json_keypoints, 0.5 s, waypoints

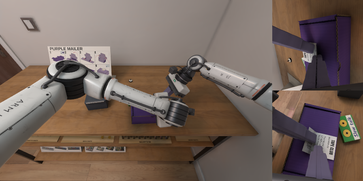R 537 -73 92, -10 49 -86, 97 23 1, 0. L 507 -46 89, 66 15 -73, -71 -17 -68, 0. Base. Head 6 43. Camera 152 9 527, 73 7 -68, 10 -99 0
{"right": {"points": [549.5, -132.2, 195.5, 527.2, -75.3, 91.8, 546.7, -70.7, 92.1]}, "left": {"points": [427.2, -63.8, 176.8, 499.5, -47.4, 81.8, 513.9, -44.0, 95.6]}, "base": [0.0, 0.0, 0.000], "head": [0.101, 0.749]}

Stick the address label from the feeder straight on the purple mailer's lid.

{"right": {"points": [549.5, -132.1, 187.0, 526.2, -76.0, 83.0, 545.6, -71.5, 83.0]}, "left": {"points": [389.2, -73.3, 170.6, 459.6, -57.4, 74.2, 474.7, -53.9, 88.0]}, "base": [-0.1, -0.1, 0.000]}
